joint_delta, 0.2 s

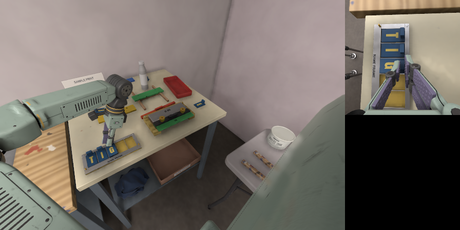R joints -30 109 95 105 81 104 -154, 681 -86 41, 1 42 -91, 99 -12 -5, 9. Torso joints 619. Camera 221 -54 516, 58 -48 -66, -64 -77 0

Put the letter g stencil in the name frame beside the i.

R520508519509516508473513
